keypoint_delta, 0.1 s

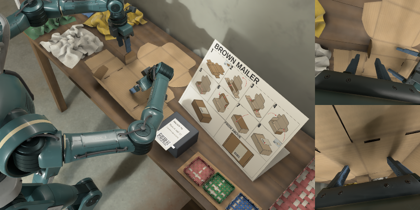R -63 1076 885, -39 81 43, -73 0 -68, 110. L -141 994 1019, 9 99 -8, 64 -12 -76, 45. Base. Camera 1094, 0 81 58, 100 0 0

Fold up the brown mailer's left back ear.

R498514498507499502508508501 L456500516498500501498499501 B500500500
